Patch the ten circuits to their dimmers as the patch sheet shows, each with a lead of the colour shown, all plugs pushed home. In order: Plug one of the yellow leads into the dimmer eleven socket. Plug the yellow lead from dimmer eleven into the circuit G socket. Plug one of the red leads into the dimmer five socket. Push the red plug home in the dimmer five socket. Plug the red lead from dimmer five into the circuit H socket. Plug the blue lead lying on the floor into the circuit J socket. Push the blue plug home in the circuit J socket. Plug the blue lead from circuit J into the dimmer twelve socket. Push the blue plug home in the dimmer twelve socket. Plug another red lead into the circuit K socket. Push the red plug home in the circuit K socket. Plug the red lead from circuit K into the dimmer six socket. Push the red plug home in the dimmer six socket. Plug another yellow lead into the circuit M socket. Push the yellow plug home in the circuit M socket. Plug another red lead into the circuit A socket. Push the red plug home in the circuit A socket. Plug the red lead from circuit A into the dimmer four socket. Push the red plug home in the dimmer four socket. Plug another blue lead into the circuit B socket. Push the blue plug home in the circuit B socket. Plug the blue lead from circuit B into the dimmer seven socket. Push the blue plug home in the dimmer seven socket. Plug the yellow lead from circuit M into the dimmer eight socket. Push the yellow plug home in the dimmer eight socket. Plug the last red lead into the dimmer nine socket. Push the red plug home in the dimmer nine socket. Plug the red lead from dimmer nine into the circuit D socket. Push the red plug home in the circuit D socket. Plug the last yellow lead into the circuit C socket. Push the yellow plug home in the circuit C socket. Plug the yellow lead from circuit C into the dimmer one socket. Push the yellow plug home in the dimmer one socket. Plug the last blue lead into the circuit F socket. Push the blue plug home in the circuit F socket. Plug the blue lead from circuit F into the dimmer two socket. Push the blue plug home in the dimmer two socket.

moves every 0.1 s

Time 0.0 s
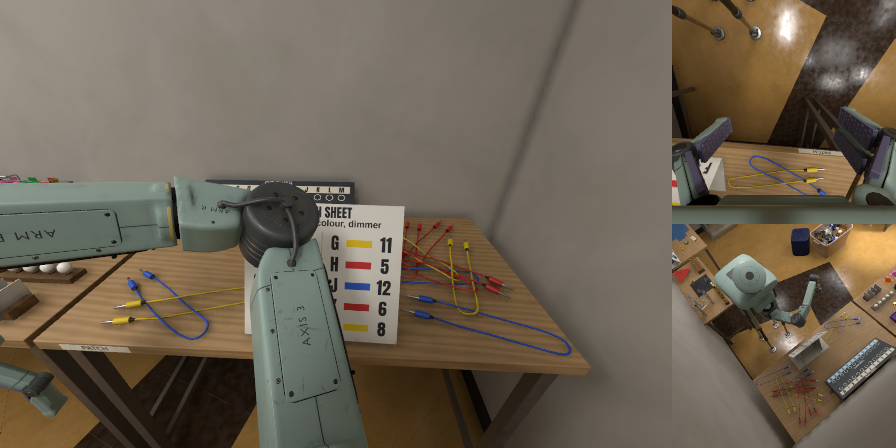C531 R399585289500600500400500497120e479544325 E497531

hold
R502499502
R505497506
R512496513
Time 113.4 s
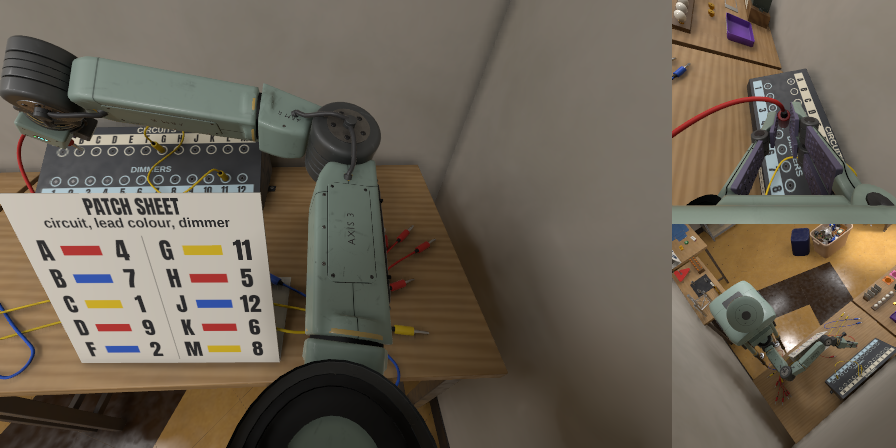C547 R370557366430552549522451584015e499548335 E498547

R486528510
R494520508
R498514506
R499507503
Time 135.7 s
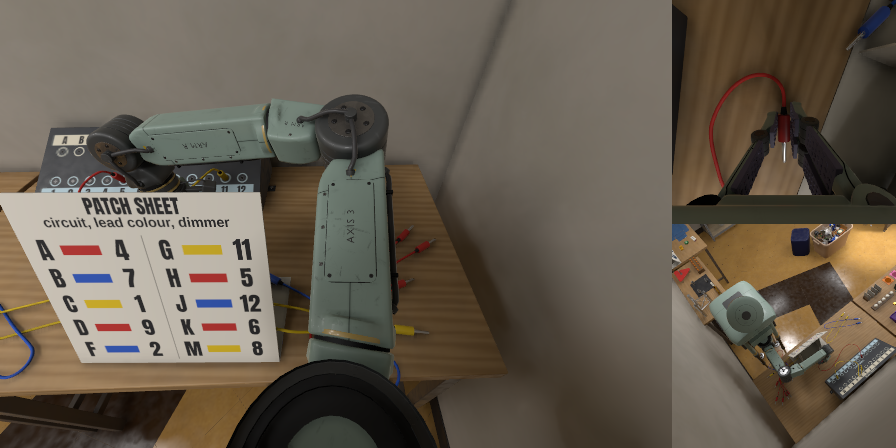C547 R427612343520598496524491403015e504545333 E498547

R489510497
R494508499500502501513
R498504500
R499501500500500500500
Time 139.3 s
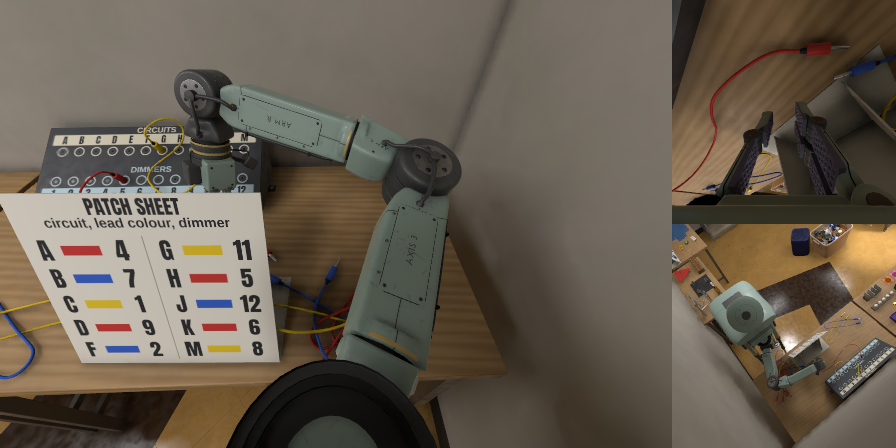C547 R437596344483595474569493428028e530560331 E498547

R505496499501473502500e491498503
R505497499500473503500e494489500
R505497499499473504500e495483498
R505496500498473505500e495488499
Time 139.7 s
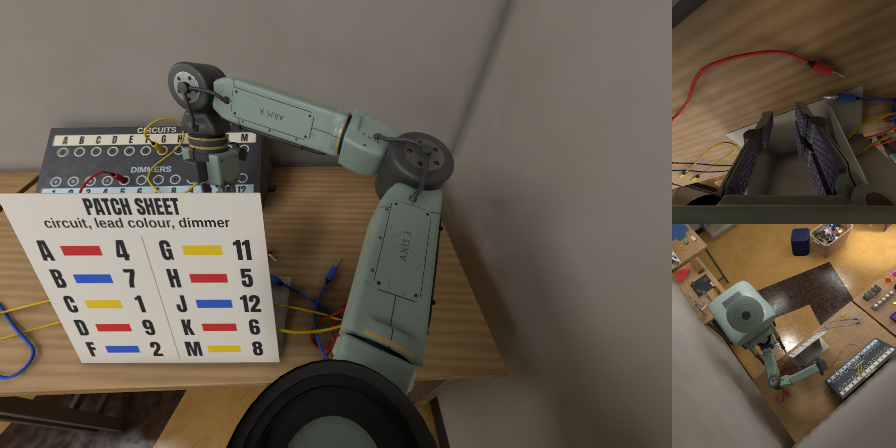C547 R440594344491595469593497463028e527556331 E498547

R505496500497473506500e496491499
R504497500497473506500e495494500
R504498499497474507500e496495500
R504498500496474508500e497497500
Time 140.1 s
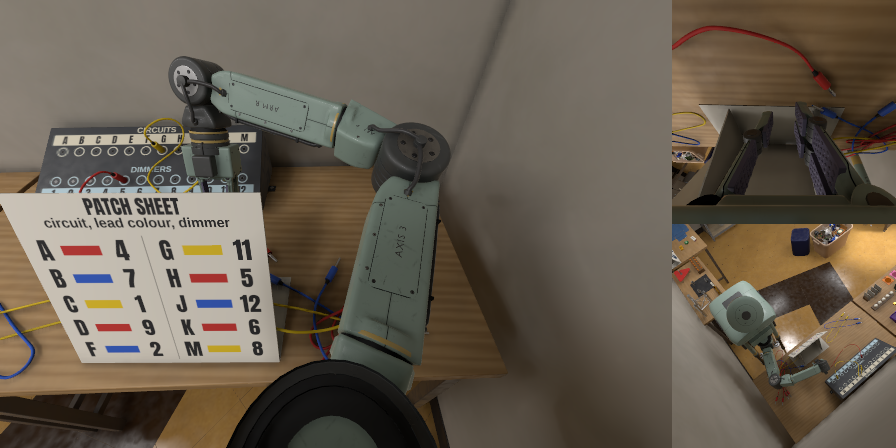C547 R441593344496593463600504498028e525553331 E498547

R504498500496475509500e496495500
R504498500495474509500e495498501
R505498501496475509500e496496500
R504500501496475510500e496499501
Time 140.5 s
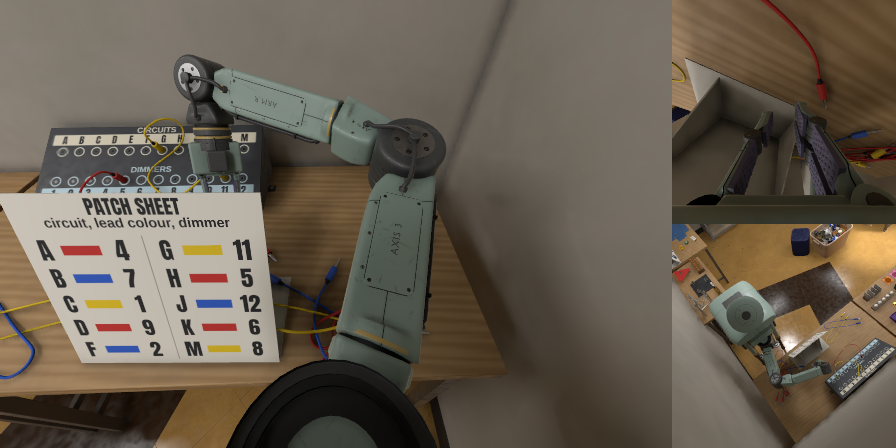C547 R443592344499590456592519535028e524552331 E498547

R505500501495475510500e496499501
R505500502495475511500e497500501
R507502504496478511500e500498499
R508504505498482509500e502499499
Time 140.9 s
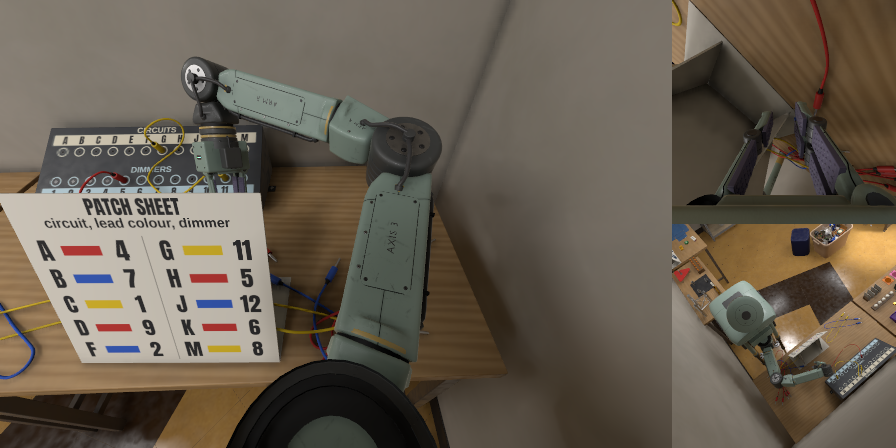C547 R446592345502587450568535564028e523551332 E498547

R508506506505496501500e506492496
R506508507513509493500
R505509507517514488500
R503510507517512487500e497484495
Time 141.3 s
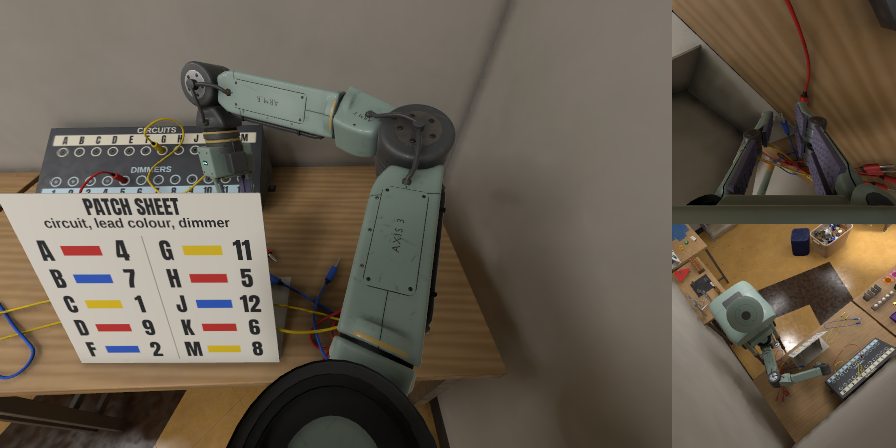C547 R449595347505592460568526568028e525545329 E498547

R502510506514505485500e486489500
R500509504511499483500
R499506502509496485500
R499503501507495488500
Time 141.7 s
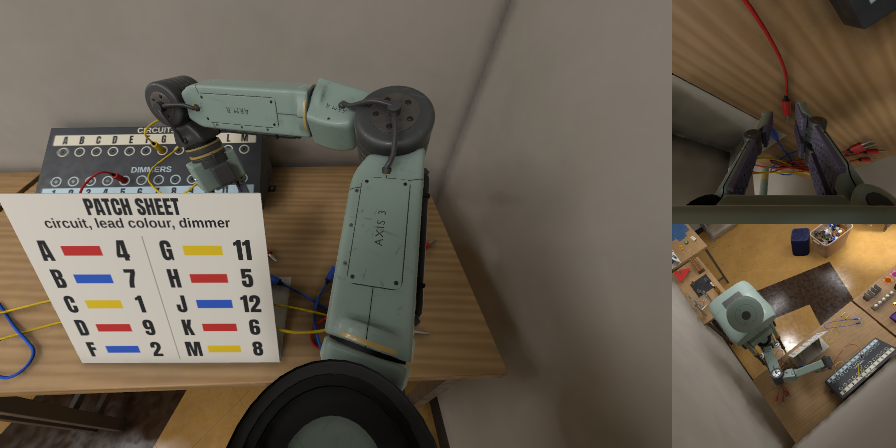C547 R449600349526594478574496567028e516540329 E498547

R499502500504495492500
R499501500502497495500
R500501500501498497500
R501500500501499498500
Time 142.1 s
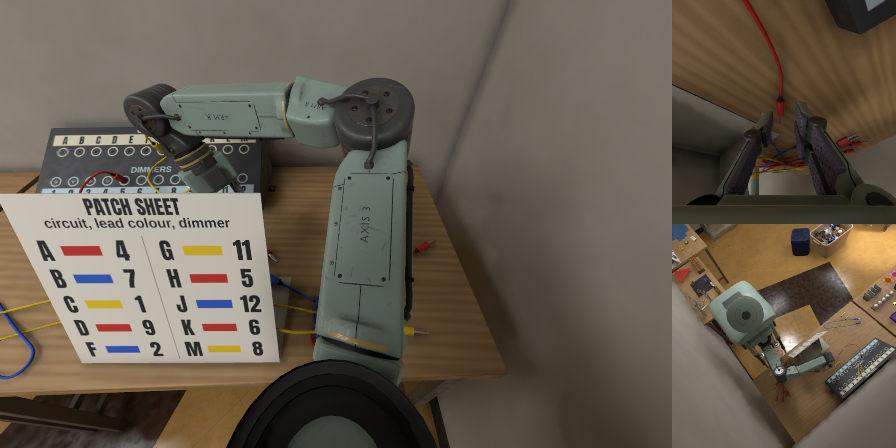C547 R449600350537592485569484570028e511539330 E498547

R500500500
hold
hold
hold
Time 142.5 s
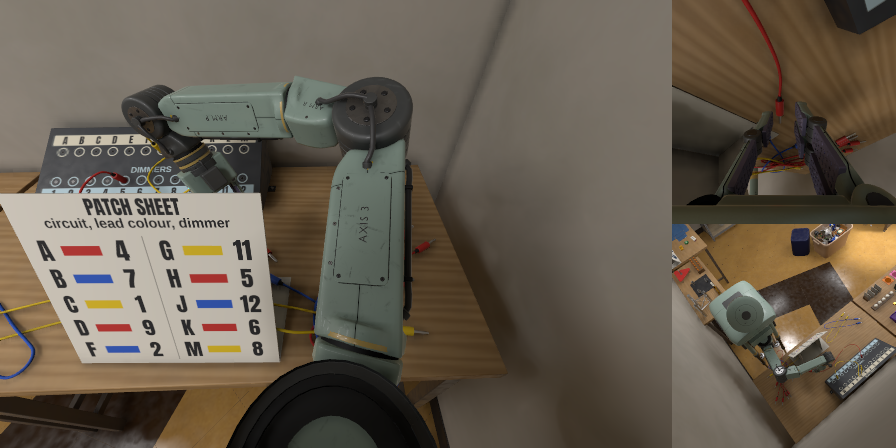C547 R449600350538591486568482571028e511539330 E498547

R503504498499501497500
R505508496499501494500
R505511495498502491500
R505512494497503489500
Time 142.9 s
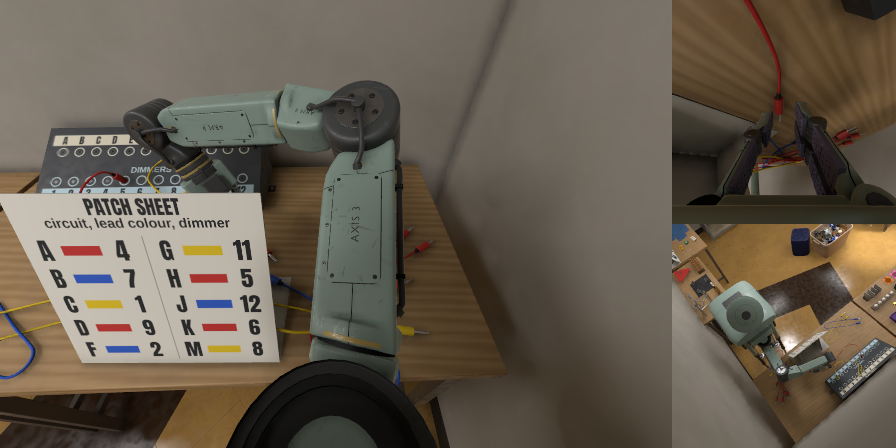C547 R451603348546587483568478570028e508540331 E498547

R506515494498502490500
R506518495498502491500
R505520496
R504520496
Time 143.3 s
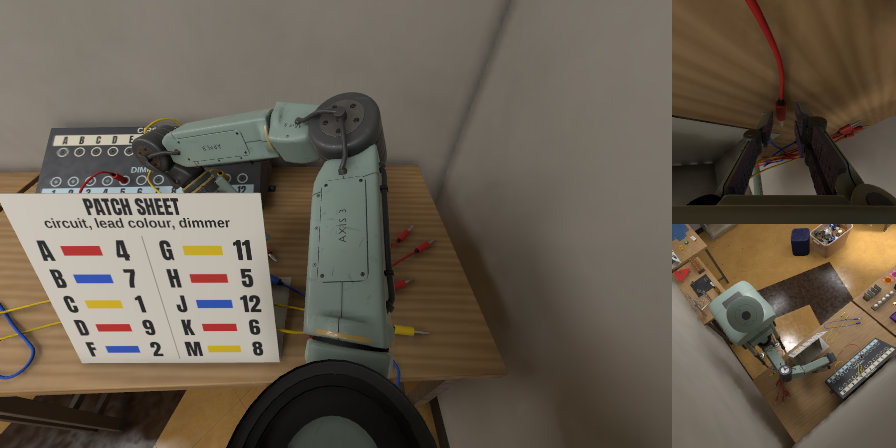C547 R453612346555580479567472569028e504544333 E498547

R503515497500500500500
R501510498
hold
hold
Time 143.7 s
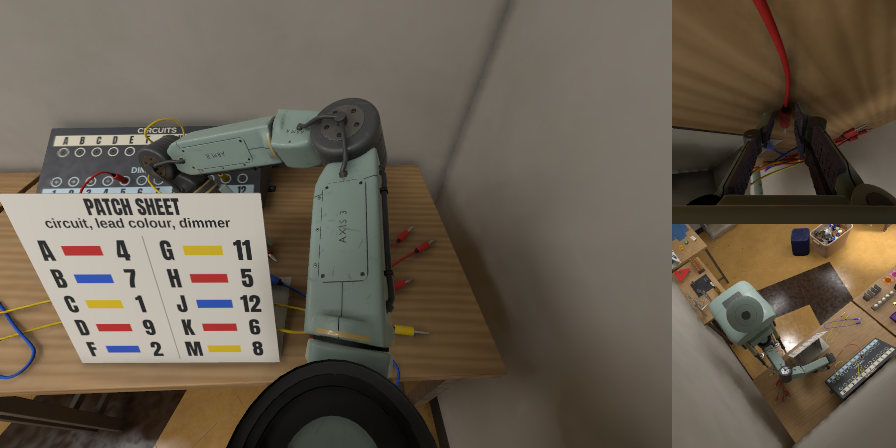C547 R454615345555580478567472569028e504546334 E498547

R501503501500500500472
hold
hold
hold
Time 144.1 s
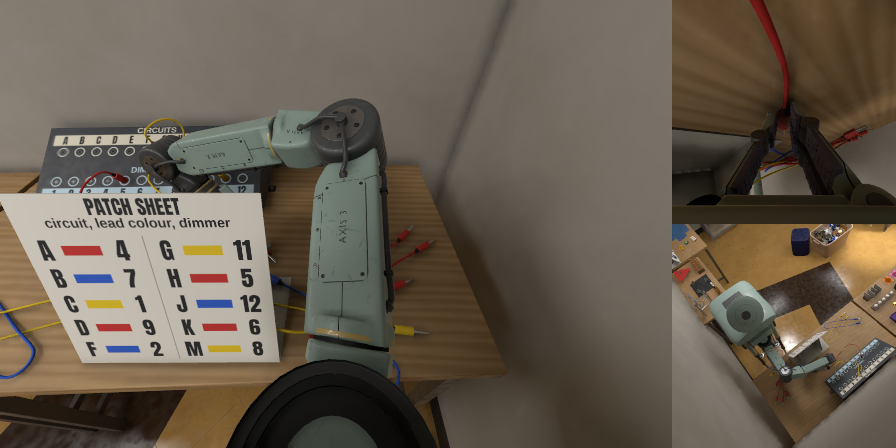C547 R454616345555580478567473569016e504546334 E498547

hold
hold
hold
hold
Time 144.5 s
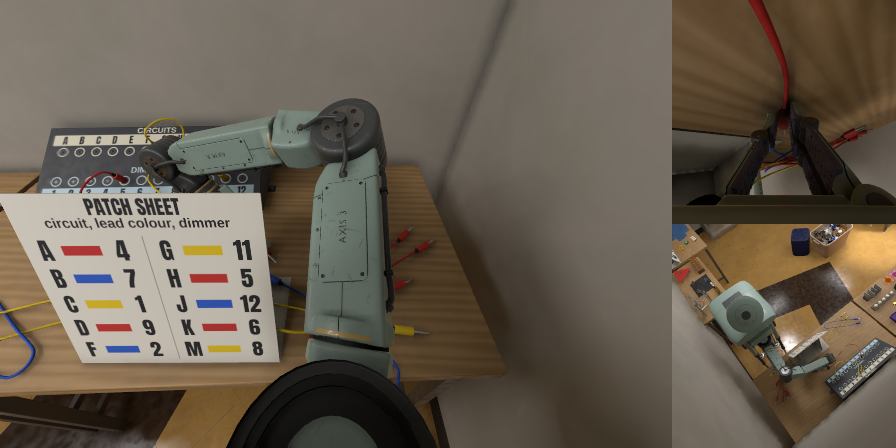C547 R454616345555580478567472569015e504546334 E498547

hold
hold
R500498500500501502500
R500495500499502504500
R499488500498505508500
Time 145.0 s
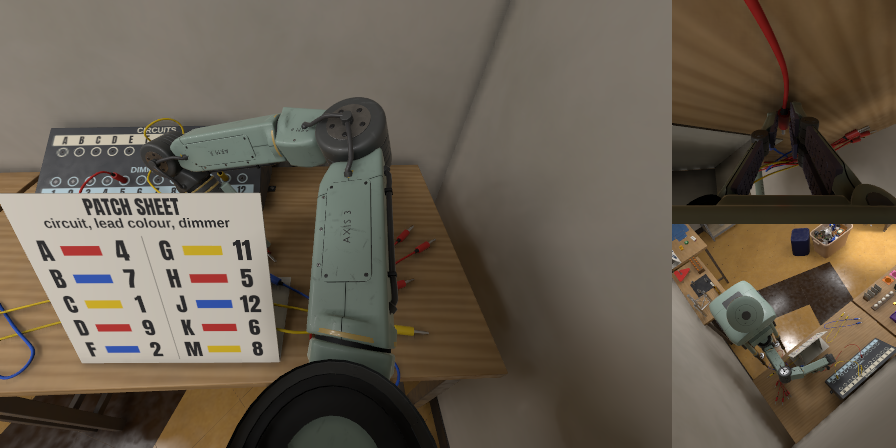C547 R454614345551582476570476567015e506546333 E498547

R497482499498507512500
R495477499497508517500
R492474499497509521500
R488470498498508523500
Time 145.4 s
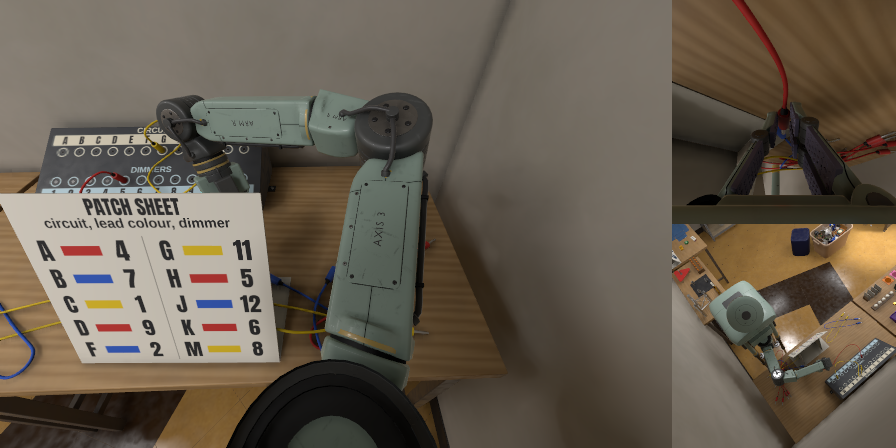C547 R451603345524592469581499558015e518543330 E498547

R484468497501505524500
R480468498504501524500
R477468498507498523500
R475469498510498522500
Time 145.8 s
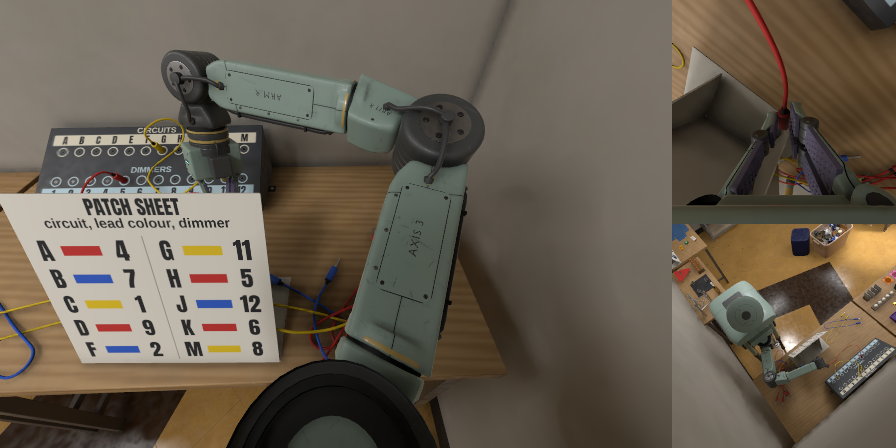C547 R443591344494597475579520558015e530542326 E498547

R473471499511499522500
R471473500513499522500
R471475501514500520500
R469475503516501519500
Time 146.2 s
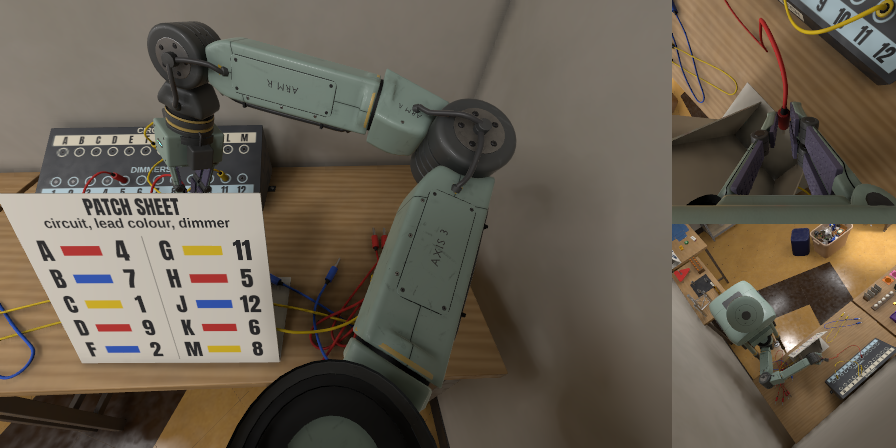C547 R429577344461592497569531565015e537542322 E498547

R469475505516501519500
R469476508516502520500
R472479510516502520500
R473480513517502519500
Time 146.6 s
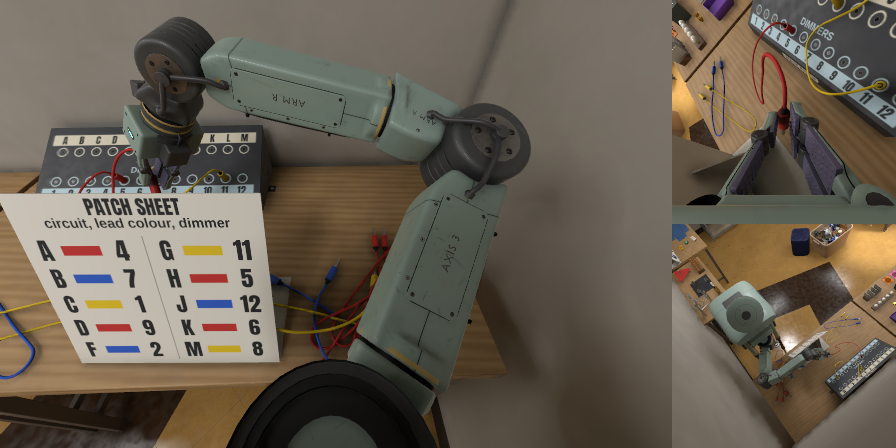C547 R416567348437575520561533572015e540543320 E498547

R474480516519501517500
R475482520521500513500e497504503
R478484523523500509500e492511509
R481486525525499507500e492513510
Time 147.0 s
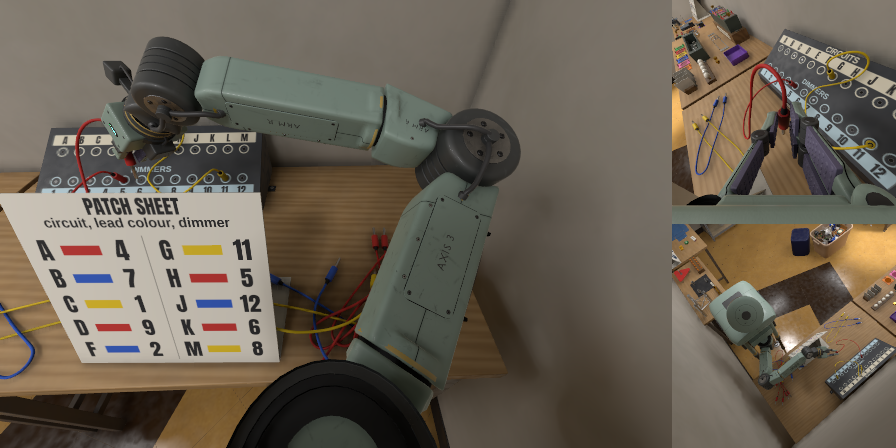C547 R406559357426554540556518581015e540545322 E498547

R484488527525498506500
R487490527526496502500
R489493528526496498500
R491496529525496495500
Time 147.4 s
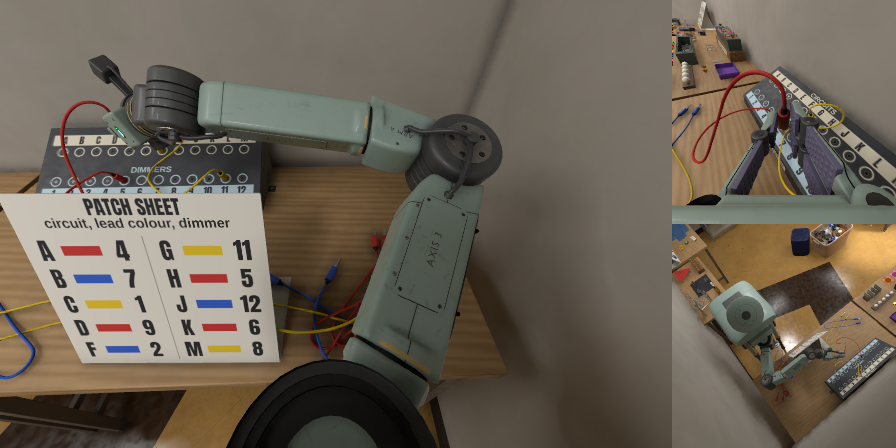C547 R400555369422535552551486585015e537548325 E498547

R493498529524496494500
R494501531522496494500e494500503
R495505532518496494500
R496510529511498495500
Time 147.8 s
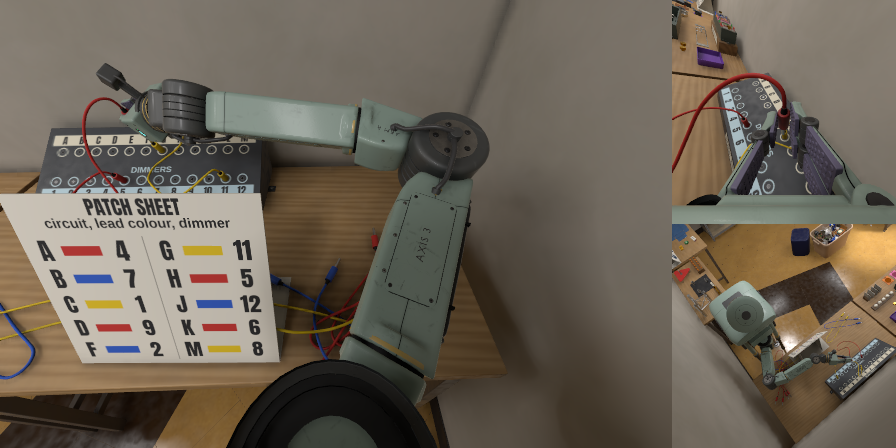C547 R398556382422526556543457579015e534548326 E498547

R497513525505500497500
R499513517501501498500
R500511509499501498500
R500506504498501499500
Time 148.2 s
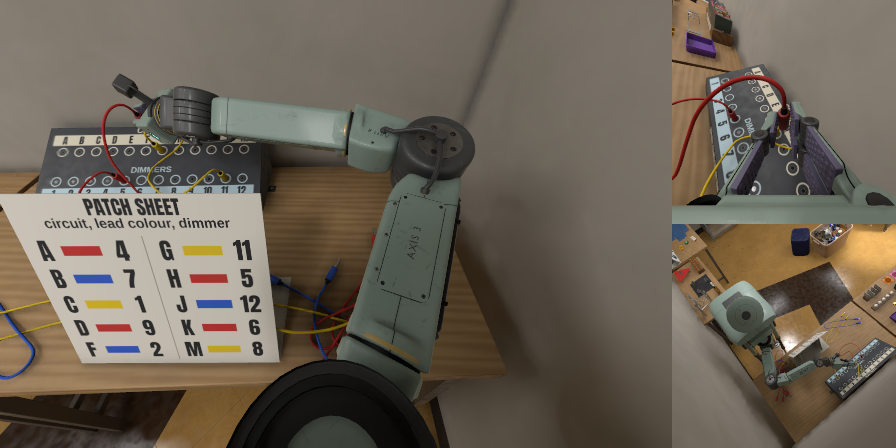C547 R397560388423528557542454578015e531550328 E498547

R500503502
hold
hold
hold
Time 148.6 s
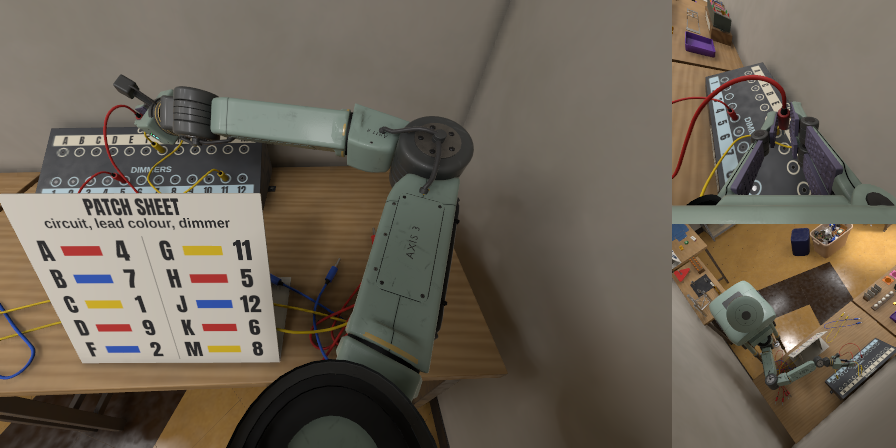C547 R397561389423529557542455579015e531550328 E498547

hold
hold
R503502499
R505505498501500500500
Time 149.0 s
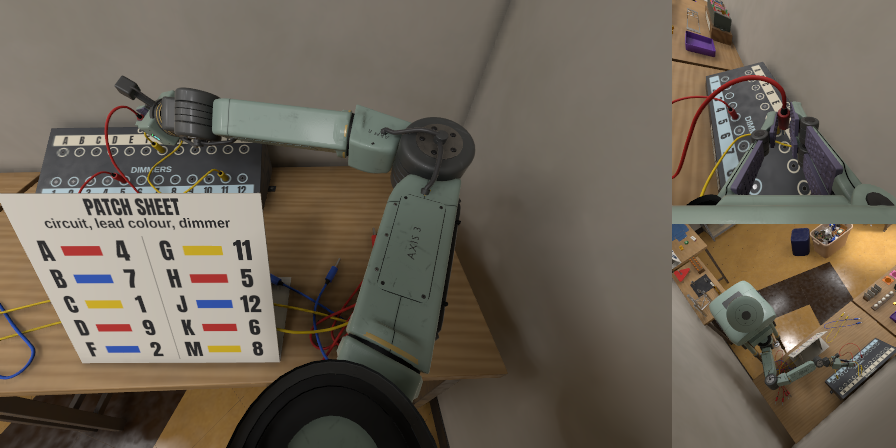C547 R398562388423528558542455579015e532550328 E498547

R504509502
R501513507
R499518511501500500500e498513504
R499523514e498517505
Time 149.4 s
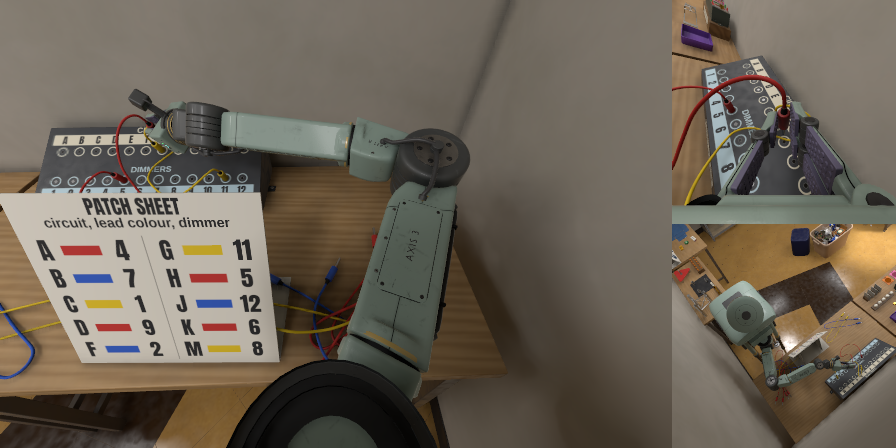C547 R399567391423528558542454578015e532555329 E498547

R499525515e497520506
R500525514e497518505
R500519511
R500514508
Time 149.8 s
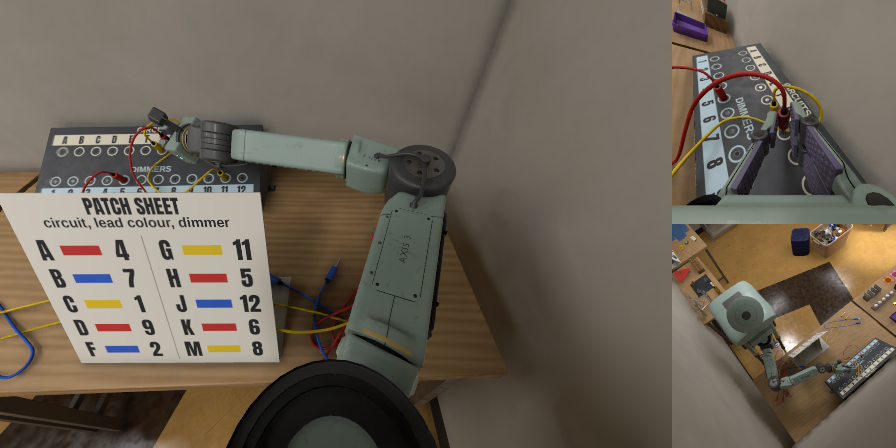C547 R399578397423528558542454578015e531562331 E498547

R500509505
R499505503
R496500503
R492497504
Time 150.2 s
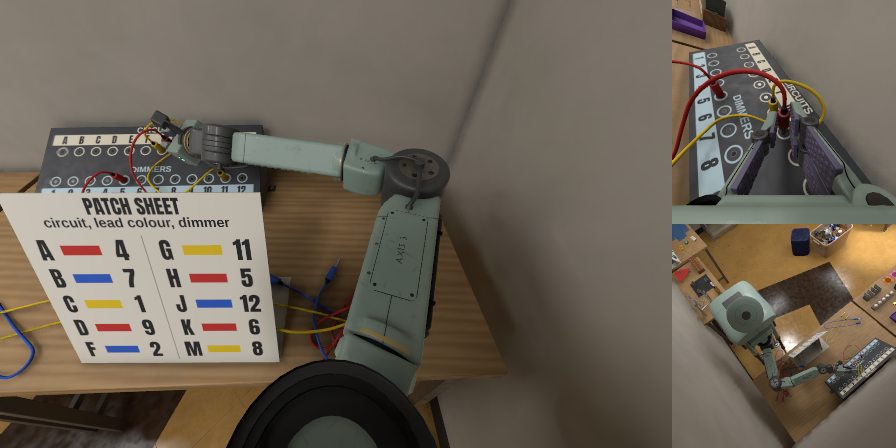C547 R397579399423528558542454578015e530564332 E498547

R491497506
R491497506
R492496506
R493497505
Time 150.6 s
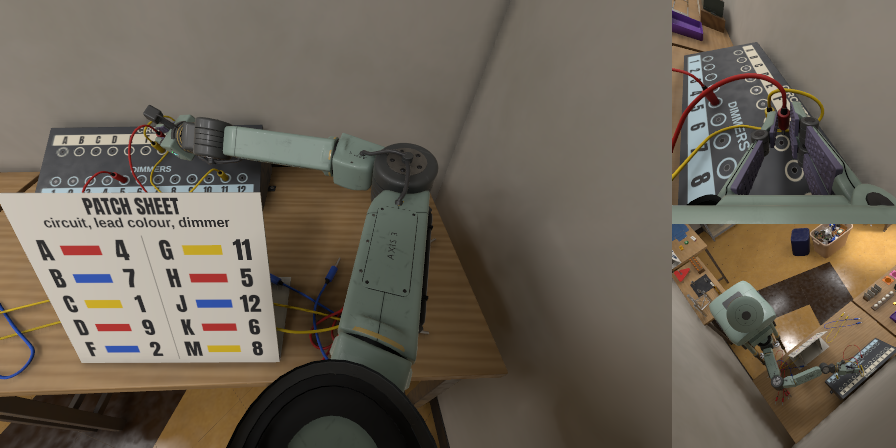C547 R394578402423528558542454578015e525562333 E498547

R497498500
R504498496
R508498494
R508499493
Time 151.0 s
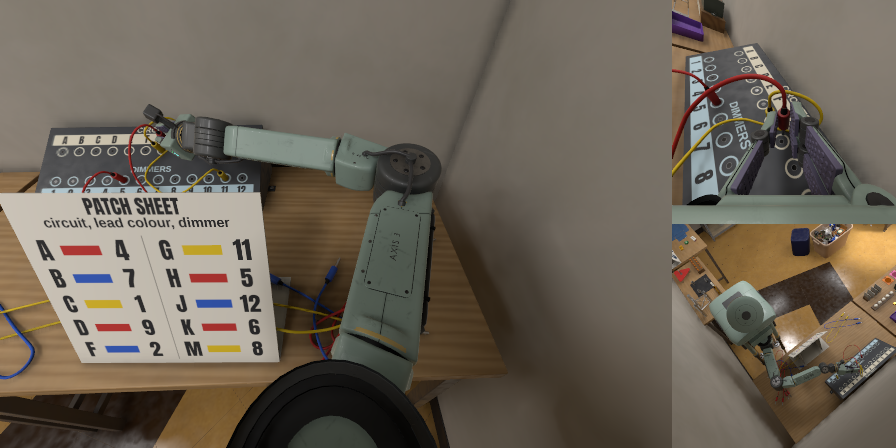C547 R395577400423528558542454578015e526562333 E498547

R506500494e508498497
R506500496e505498498
Re503500499
hold
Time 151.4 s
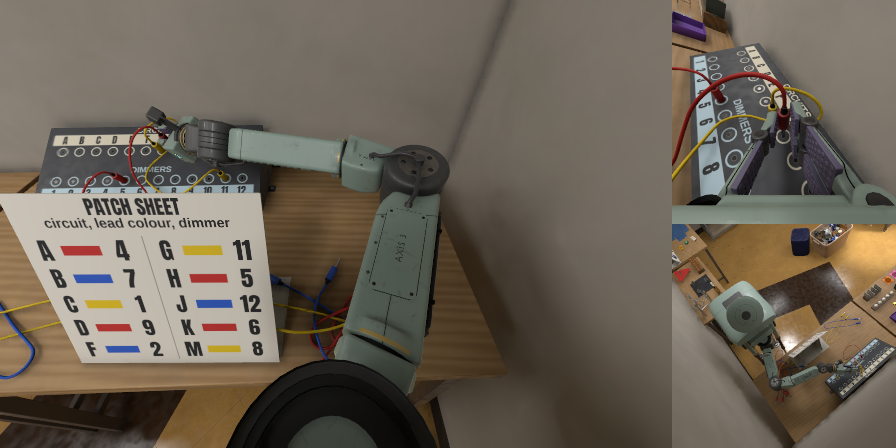C547 R397577398423528558542454578015e529562332 E498547

hold
R500502501
R500504503
R499507504
R499508504
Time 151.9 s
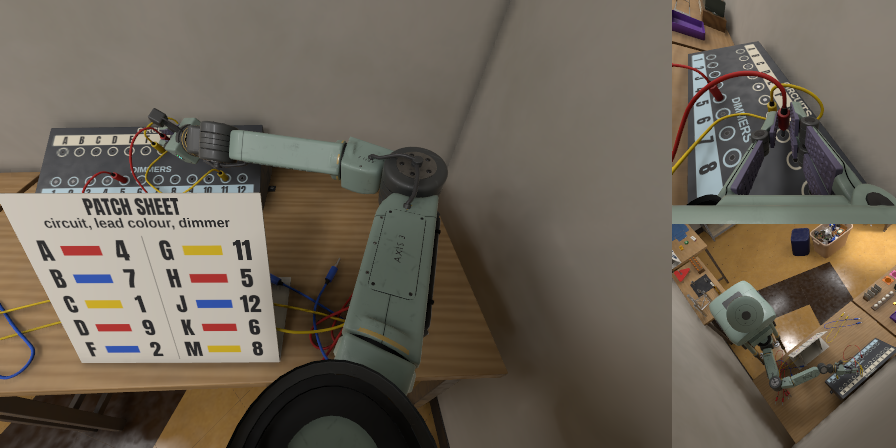C547 R397579399423528558542454578015e529564332 E498547

R500511506
R501513507
R502513507e500509501
R503516508e499507501
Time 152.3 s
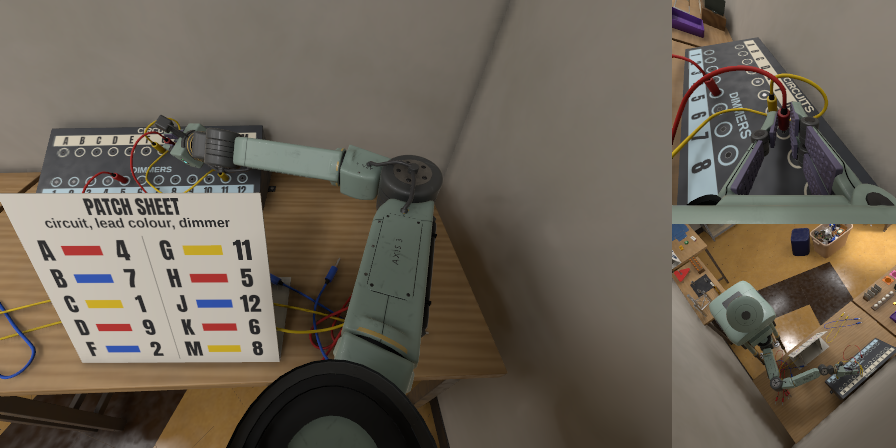C547 R397583402423527558542453578015e528568333 E498547

R502517509e498505501
R503519510
R502521512
R502521512
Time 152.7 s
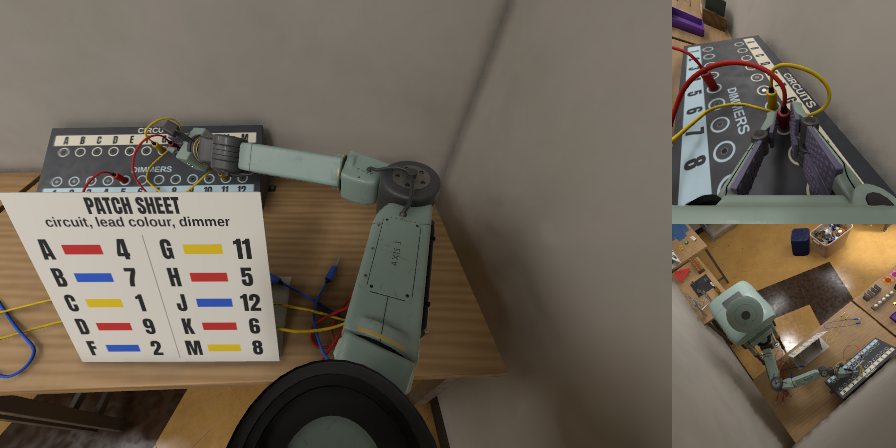C547 R397585403422525557542453578016e528571334 E498547

hold
R502515508
hold
hold
R501510505
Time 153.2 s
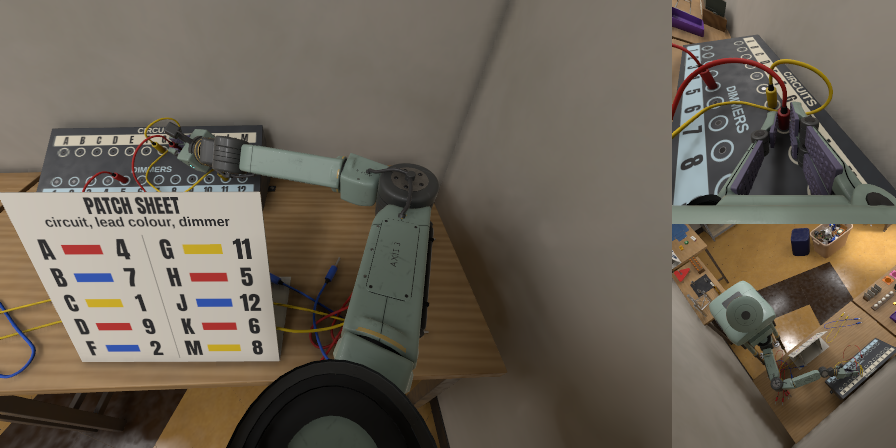C547 R397586404421524557542453578015e528572334 E498547

R501505503
R500503502
R500502501499501498513
R500501501
